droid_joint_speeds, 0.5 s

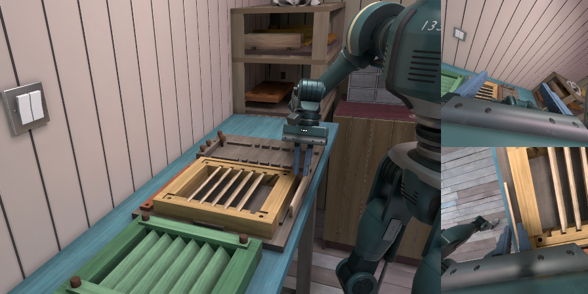R joints 27 33 -51 132 41 -98 15, 329 -77 99, 19 25 -95, 81 -59 1, 15. L joints 82 44 -8 143 -89 84 67, 284 101 574, 59 -78 -18, -71 -62 35, 110. Torso joints 486. Base. Camera 713 720 529, -19 -90 -38, -97 22 -4

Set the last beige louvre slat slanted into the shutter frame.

[-0.02, 0.01, -0.01, -0.01, -0.02, 0.02, -0.01, 0.87, 0.00, 0.00, 0.00, 0.00, 0.00, 0.00, 0.00, 0.00, 0.000, 0.000, 0.000, 0.000]
